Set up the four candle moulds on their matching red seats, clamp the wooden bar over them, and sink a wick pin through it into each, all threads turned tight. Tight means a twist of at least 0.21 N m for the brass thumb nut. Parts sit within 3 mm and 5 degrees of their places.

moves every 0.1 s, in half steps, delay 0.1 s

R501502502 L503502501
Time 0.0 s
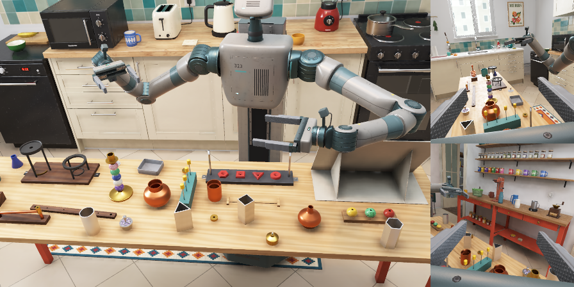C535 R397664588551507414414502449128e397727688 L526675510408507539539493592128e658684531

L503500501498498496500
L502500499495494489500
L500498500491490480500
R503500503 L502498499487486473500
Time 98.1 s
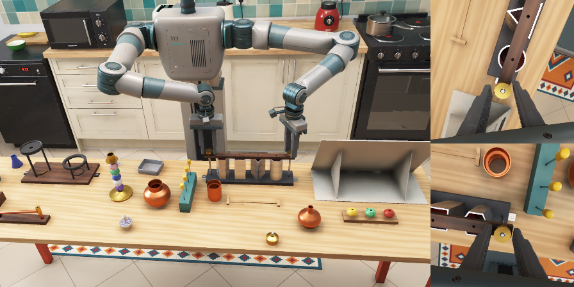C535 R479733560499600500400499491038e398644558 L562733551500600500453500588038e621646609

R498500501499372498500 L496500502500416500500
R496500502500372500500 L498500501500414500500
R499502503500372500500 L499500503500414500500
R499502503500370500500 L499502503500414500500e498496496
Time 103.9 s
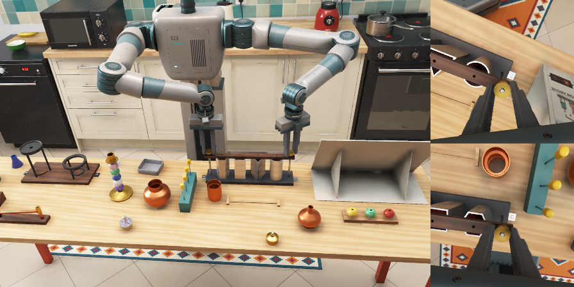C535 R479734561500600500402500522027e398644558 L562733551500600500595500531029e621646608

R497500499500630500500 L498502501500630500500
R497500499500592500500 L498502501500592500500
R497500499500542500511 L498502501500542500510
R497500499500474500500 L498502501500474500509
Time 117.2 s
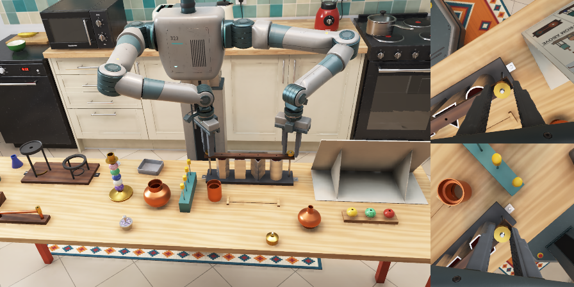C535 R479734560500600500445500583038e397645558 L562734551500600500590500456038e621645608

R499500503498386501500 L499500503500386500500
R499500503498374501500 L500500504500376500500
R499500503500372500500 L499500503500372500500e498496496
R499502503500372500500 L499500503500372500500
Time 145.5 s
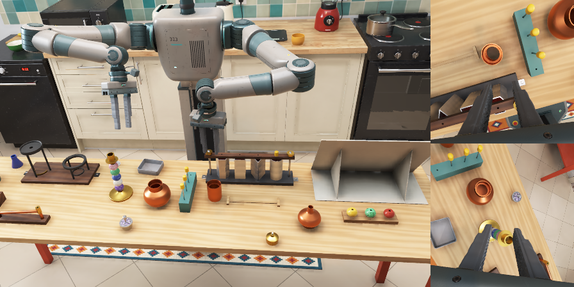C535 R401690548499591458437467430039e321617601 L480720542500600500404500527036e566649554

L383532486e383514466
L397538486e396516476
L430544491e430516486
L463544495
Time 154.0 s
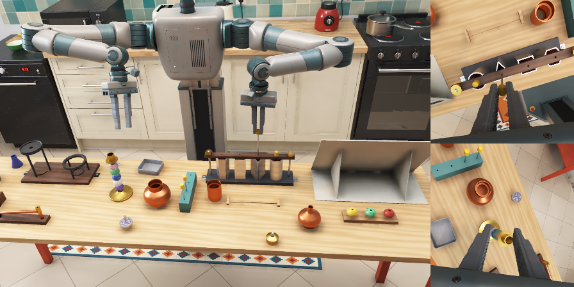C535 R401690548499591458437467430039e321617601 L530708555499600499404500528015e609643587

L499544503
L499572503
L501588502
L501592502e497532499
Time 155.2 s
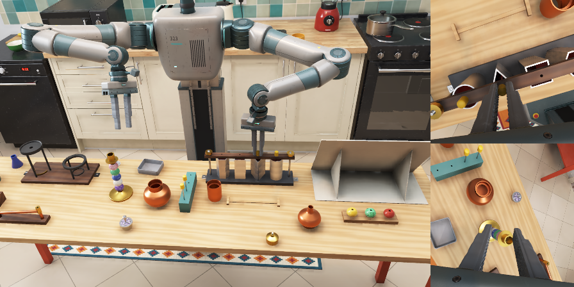C535 R401690548499591458437467430039e321617601 L530734555500600499404500528015e608655587

hold
L499502503500500500510
hold
hold
hold
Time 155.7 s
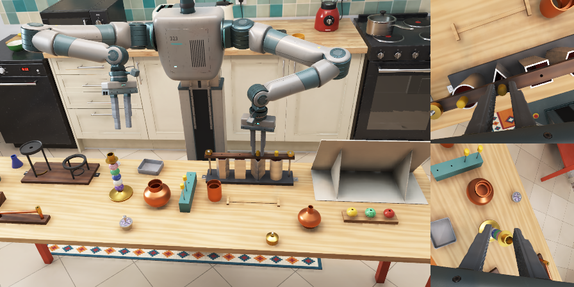C535 R401690548499591458437467430039e321617601 L530735555499600499404500528025e608655587

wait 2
L500488500
L500466500
L489440496
L472420491
L441426481500500500511
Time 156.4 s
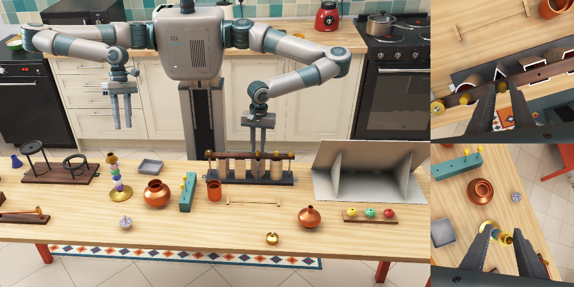C535 R401690548499591458437467430039e321617601 L529728554499600499404500528025e607651586

L408452468e425474414
L386480458
L375498454
L372506453
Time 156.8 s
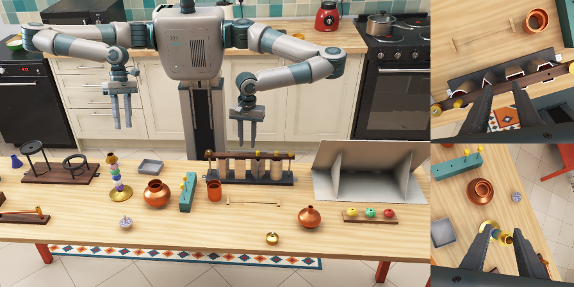C535 R401690548499591458437467430039e321617601 L513720548500600500404500528036e592649570

L372510453500500500500
L373516455
L375520454
L375526454e378506442
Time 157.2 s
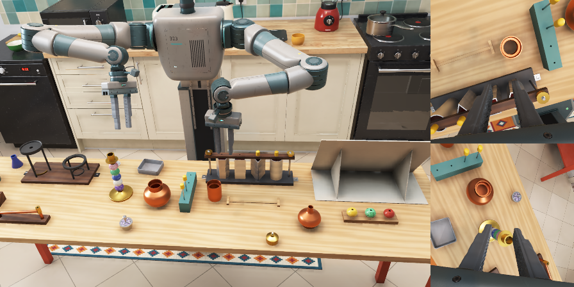C535 R401690548499591458437467430039e321617601 L494721541500600500404500528036e576651559

L375530454e375508450
L380532456
L383534457
L399534463498500501500
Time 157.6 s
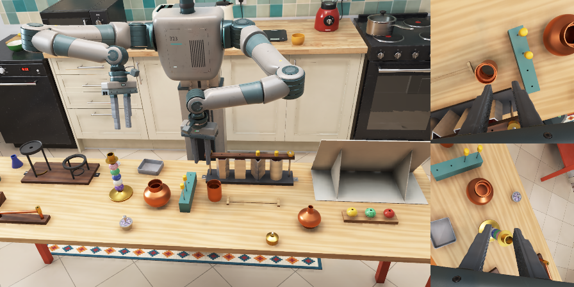C535 R400690548499591458437467430039e321617601 L472726532500600501404500528036e554654550

L423528472
L451518481
L478510490
hold
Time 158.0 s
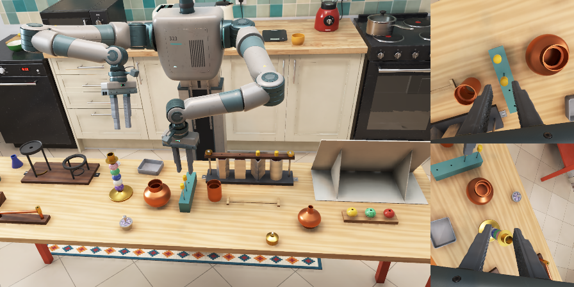C535 R400690548499591458437467430039e321617601 L456730526501600501404500528036e538657546

hold
hold
hold
hold
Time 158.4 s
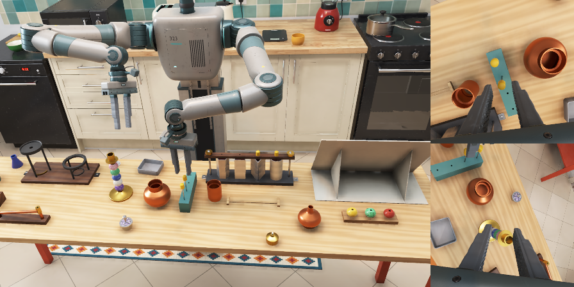C535 R400690548499591458437467430039e321617601 L455731526500600500404500528036e538657546

hold
L505502502
hold
hold
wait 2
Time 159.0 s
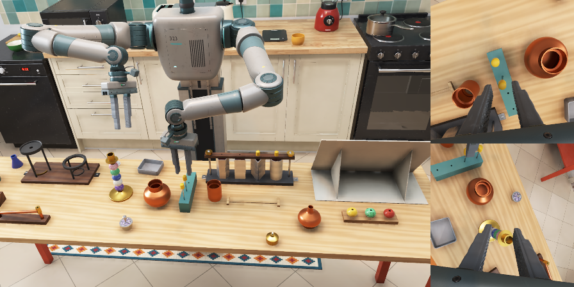C535 R400690548499591458437467430039e321617601 L456731526500600500404500528036e538658546

L502520504
L502536504
L502546504
L501540502
L501526502
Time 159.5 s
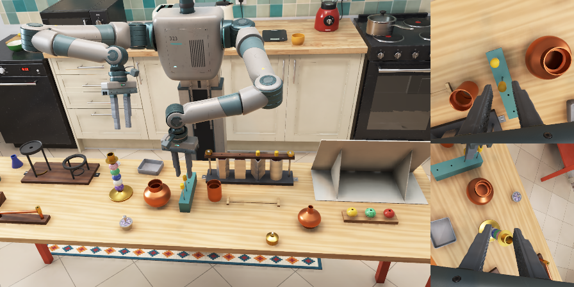C535 R400690548499591458437467430039e321617601 L456737526500600500404500528036e538661547

hold
hold
L503500501500500500464
hold
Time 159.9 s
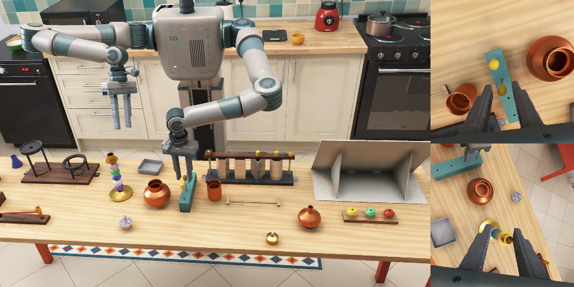C535 R400690548499591458437467430039e321617601 L456739526500600500404500528036e538662547

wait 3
L501502502
hold
hold
L503480501
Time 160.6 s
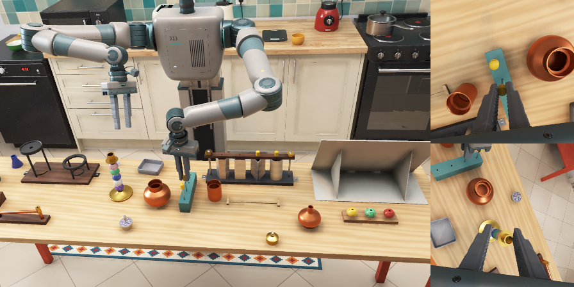C535 R400690548499591458437467430039e321617601 L456739526500600500404500528015e538662547

L503454501
L503420501
L502398504
L504382505
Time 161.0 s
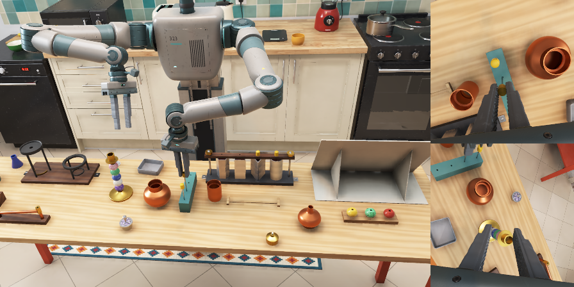C535 R400690548499591458437467430039e321617601 L456732526500600500404500528015e538658546

L510378507
L527384516
L546392527
L570410540
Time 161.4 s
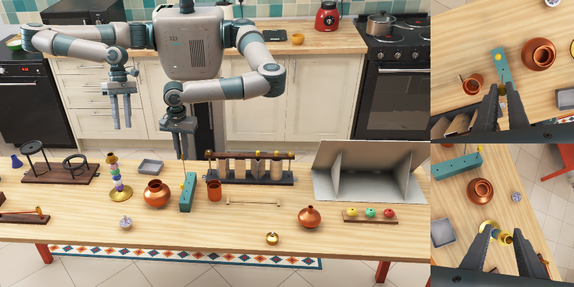C535 R400690548499591458437467430039e321617601 L458709528500600500404500528015e543644546

L587426550
L600440555e592454528
L604450558
L607458560
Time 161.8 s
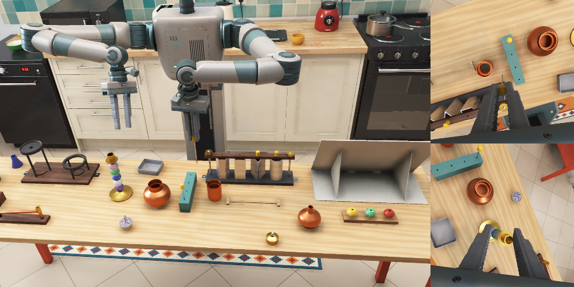C535 R401690548499591458437467430039e321617601 L473695536500600499404500528015e559637551

L608466562
L609472564
L611480563
L611494563
